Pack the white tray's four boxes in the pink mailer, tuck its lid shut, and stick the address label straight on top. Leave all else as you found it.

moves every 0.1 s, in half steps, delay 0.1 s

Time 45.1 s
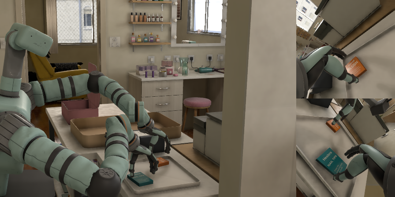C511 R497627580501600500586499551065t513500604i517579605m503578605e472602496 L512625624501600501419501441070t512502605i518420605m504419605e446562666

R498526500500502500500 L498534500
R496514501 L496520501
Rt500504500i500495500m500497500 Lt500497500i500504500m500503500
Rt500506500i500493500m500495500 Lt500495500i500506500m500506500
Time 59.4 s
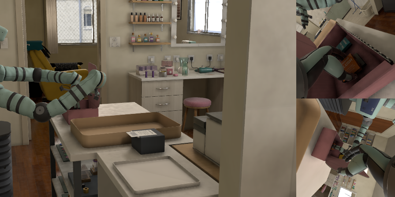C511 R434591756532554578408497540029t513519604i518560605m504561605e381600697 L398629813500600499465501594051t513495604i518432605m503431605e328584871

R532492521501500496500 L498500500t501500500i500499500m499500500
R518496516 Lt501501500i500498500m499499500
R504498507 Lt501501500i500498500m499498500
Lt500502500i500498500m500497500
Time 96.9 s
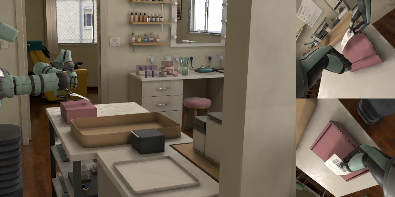C511 R394602800592527528475596488000t513534604i516542605m503542604e395571732 L390598837500600500435500576000t512467604i518460605m504459605e326605865

R495518495493502512500 L542508428500502500500e553514454
R495516495493500514500 L547508421e559516445
R495516495496500515500 L548508418e556512441
R493514496496500515500t503515494m501497499 L549510420e551510440
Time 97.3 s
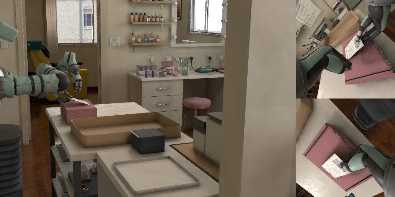C511 R393607800590538523466592482000t513534604i516542605m503542604e394573733 L399601823500600500435500576000t511467604i518460605m504459605e337607856

R493510496497500511500 L544512426e546512442
R495504497498500507500 L530524445e527522450
L519536467e509530461
L506536484e497532472
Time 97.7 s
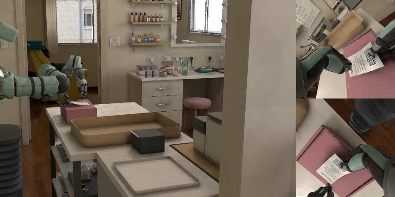C511 R392611799586546521457588479000t512534604i516542605m504542604e394575733 L409605808499600500435499576000t511467604i518460605m504459605e345610844

L499532494
L497522497
L500514498500502500500
L500506498
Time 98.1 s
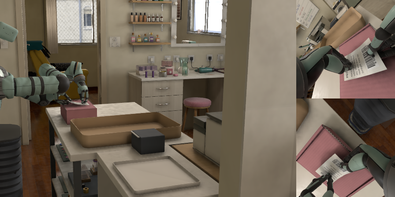C511 R392611799586547521457588479000t512534604i516542605m504542604e394575733 L410613806500600500435500576000t511467604i518460605m504459605e344616840

Lt501491497i500502499m500502499
Lt503479491i499510495m500506497
Lt505469482i498518489m501509494
Lt505469482i499518489
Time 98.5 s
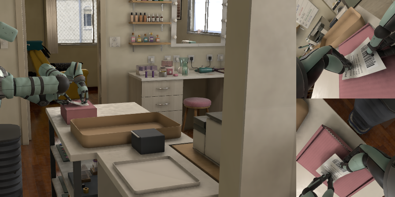C511 R392610799586546521457588479000t512534604i516542605m504542604e394575733 L410613806500600500436500577000t511466604i517461604m503461604e344616840

hold
L500504498t507473485
Li499514491m502508496
L500504498i498515491
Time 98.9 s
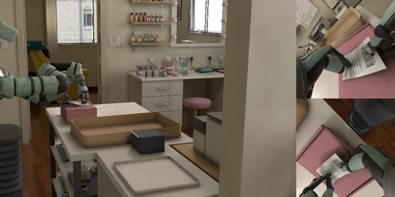C511 R392610799586546521457588479000t512534604i516542605m504542604e394575733 L410613806500600500436500577000t510461602i517464603m502461603e344616840

Lt507474485
hold
L497506497
hold
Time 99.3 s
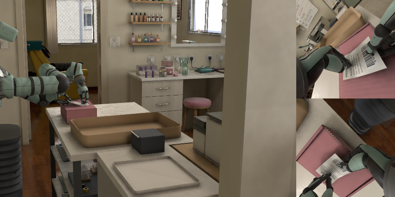C511 R392611799586547521457588479000t512534604i516542605m504542604e394575733 L410613806500600500436500577000t511460602i517464603m504460603e344616840

hold
R501492498t501508497i501494498m500498499
R502488500t499500500i500499500m500499500
R504484499t500499500i500501500m500501500
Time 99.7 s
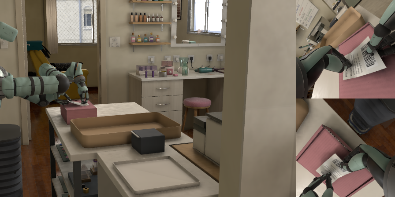C511 R392610799586546521457588479000t512534604i516542605m504542604e394575733 L410613806500600500436500577000t511460602i517464603m504460604e344616840

R504484501t500498500i499502500m500502500
R504486501t500498500i499505501m500503500
R504486501t500498499i499505500m500504500
R506486501t501492500i500515500m500509501
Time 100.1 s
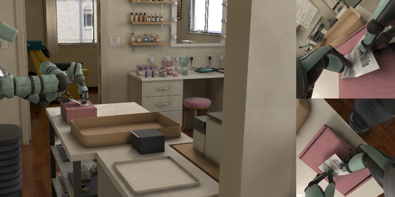C511 R393607800586547521457588479000t512530604i516542605m504544604e394573733 L410613806500600500436500577000t511460602i518464603m504460603e344616840

R504486501t501487500i501523498m500514501
R502490500t500486500i501525496m500514500
Rt500491500i502521495m499511500
Ri502506500m499508500 L500506498
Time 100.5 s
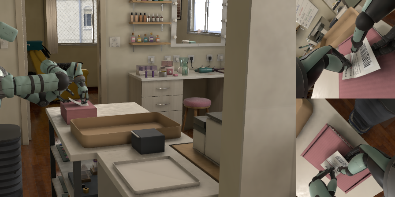C511 R394605801586547521457588479028t513520604i516562604m504558605e394572733 L410613806500600500436500577000t511460602i518464603m504460603e344616840

Ri501496502m499506500
R492498494i500493503
R484496492i500495502e500502500
R479494489i500497501m500499500
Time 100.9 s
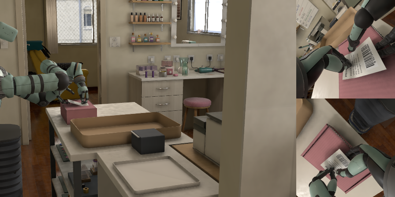C511 R394605800586546521458588479039t513515604i517566605m503566605e394571733 L410613806500600500436500577000t511460602i518464603m504460603e344616840

R474494488m500498500
R475494490i501498499m501497500
R475496492
R482496494m500499500
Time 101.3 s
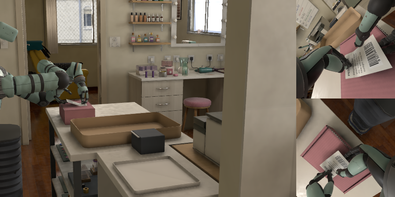C511 R390605799586546521458588480037t513515604i517564606m503565605e394570733 L410613805500600500436500577000t511460602i518464603m504461603e344616840

hold
R497496497
Ri500501500
hold
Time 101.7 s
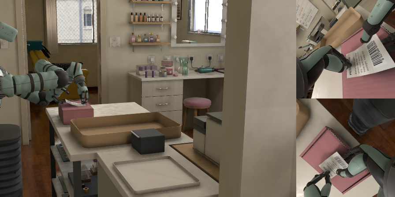C511 R388605798586546521458588479036t513515604i518562605m503564605e393569734 L410613806500600500436500577000t511460602i518464603m504460603e344616840

hold
R502498500
hold
R500498500
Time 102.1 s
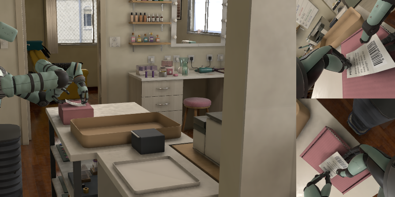C511 R388605798586546521457588479036t513515604i518563605m503564605e393569734 L410613806500600500436500577000t511460602i518464603m504460603e344616840

hold
hold
R493498498
R486498495
R484498494
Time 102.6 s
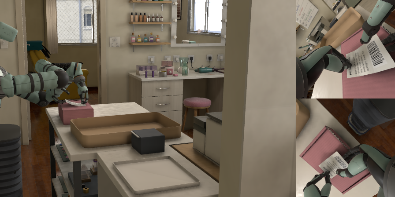C511 R387605798586546521457588479036t513515604i518563605m503564605e393569734 L410613806500600500436500577000t511460602i518464603m504460603e344616840

R484498494
R485498496
R486498495
R491498496
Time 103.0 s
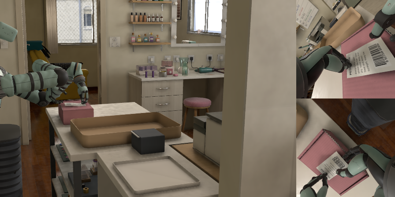C511 R384605797586546521458588479036t513515604i518563605m503564605e393567735 L410613806500600500436500577000t511460602i518464603m504460603e344616840

hold
hold
hold
R507492478 L500492500
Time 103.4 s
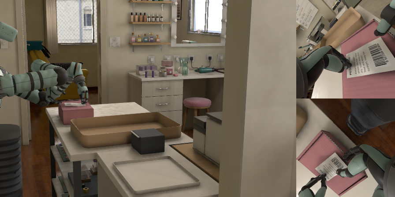C511 R383605797586546521458588479036t513515604i518563605m503564605e392566735 L410613806500600500436500577000t511460602i518464603m504460603e344616840

R516486455e524496461 L498482499
R524482437e531496443 L489482490500502500500
R526478422 L479490482
R526476413 L482500484500502500500
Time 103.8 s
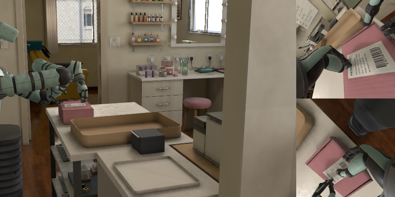C511 R387602787586547522457588480036t513515604i518563605m503564605e397565727 L409611805500600500437500577000t511460602i518464603m504460604e344614841

R528476413 L490508492
R533476414e523496410 L497512497
R533478414 L500512500
R530480419 L500506498t505481490i498512494m501507496
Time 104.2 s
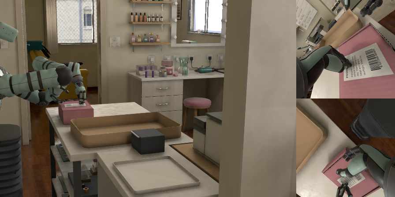C511 R394597765586546522457588480036t513515604i518563605m503564605e404561703 L407613803500600500437500578000t511460602i518464603m504460604e343617841

R525480426 Lt503489494i500506497m500504499
R519484444 L498504500t504480488i499513493m500507497
R515488461 Lt506474484i499517490m499508495
R509492479 Lm501509495
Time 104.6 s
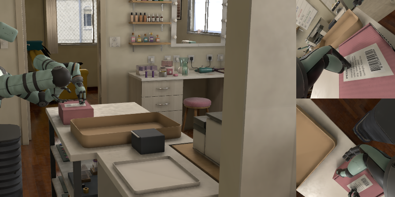C511 R399594753586546522458588480036t513515604i518563605m503564605e404560690 L407613803500600500437500578000t509461602i515464603m504460604e343617841

Lt507474485
hold
hold
L496504501
L481504496
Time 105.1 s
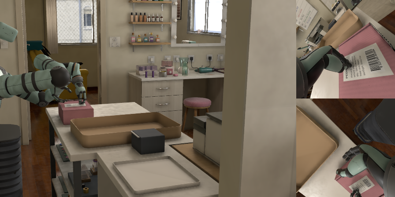C511 R399593751586546521457588479036t513515604i518563605m503564605e404559687 L407613803500600500437500578000t510459602i517464603m503461603e343617841

L463504491
L452502487500502502500
L450502487m502508496
L450502487
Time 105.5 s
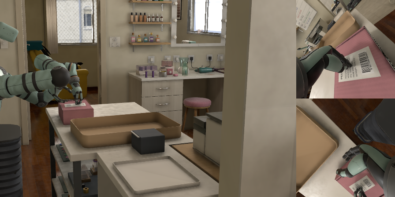C511 R400594752586547521457588479036t513515604i518563605m503564605e404559687 L401614802500600501437500578000t510459602i517465603m502461603e340618844

L455500484
L471500474
L492502465
L516502473
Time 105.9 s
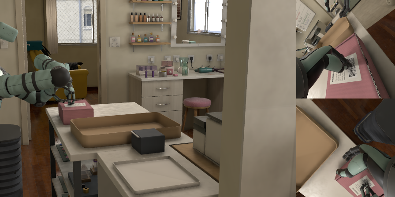C511 R399593752586546521457588479036t513515604i518563605m503564605e404559687 L392614798500600501438500578000t510459602i517465603m502461603e336619848

L537500491
L544500504
L546502510
L546502511
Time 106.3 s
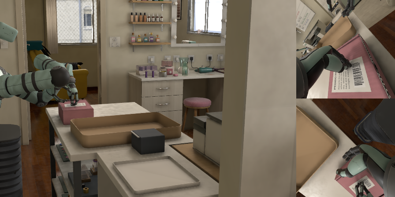C511 R399593751586546521457588479036t513515604i518563605m503564605e404559687 L399614795499600500438499578000t510459602i517465603m502461603e340617844

L543502514
L532504523
L521504534
L506504544
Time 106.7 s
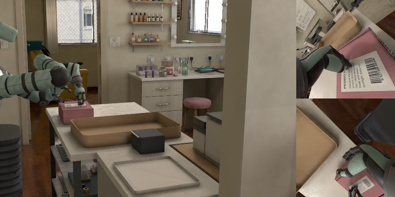C511 R399593751586546521457588479036t513515604i518563605m503564605e404559687 L408613799499600500438499578000t510459602i517465603m502461603e344614842

L493504547
L478504538
L465504525
L457502508
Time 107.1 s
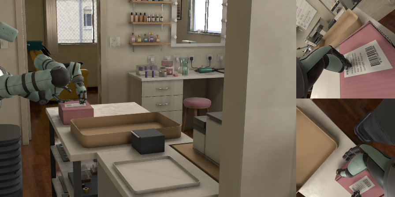C511 R400594751586547521457588479036t513515604i518563605m503564605e404559687 L406613807500600500438500578000t510459602i517465603m502461603e339614848

L454502497
L452502489
L452502487
L454502489
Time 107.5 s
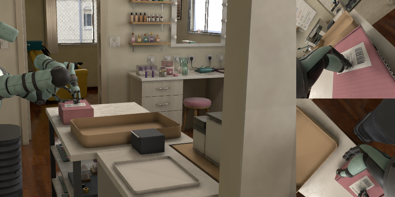C511 R400593752586547521457588479036t513515604i518563605m503564605e404559687 L397614807500600500438500578000t510459602i517465603m502460603e335616851

L458502490
L474502494t505482491i499511494m502506497
L489500498t503489495i500505498m501503499
L498500499t502497498i501500500m501501500
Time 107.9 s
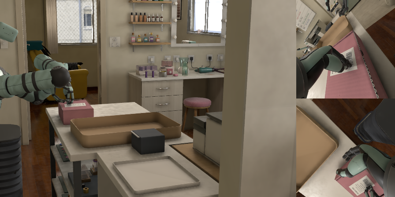C511 R399593752586546521457588479036t513515604i518563605m503564605e404559687 L390614805500600501438500578000t510459602i517464603m503460603e331616855

Lt500504501i501496502m500499502
Lm500498502
L498494499t499502500i501497501m499498502
L498474500
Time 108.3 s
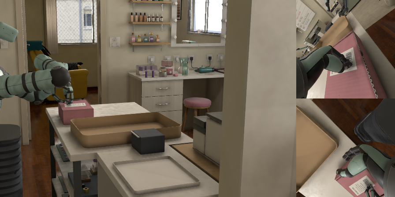C511 R400593752586547521457588479036t513515604i518563605m503564605e404559687 L390614805500600500438500578000t511461602i519462604m503461604e331616855

L495450505t499502500m499498501
L480442528t499509501i502492502m499492502
L461444553t498523502i503479505m499478503e471462542
L448454572t499531501i503468503m499472501e450470547
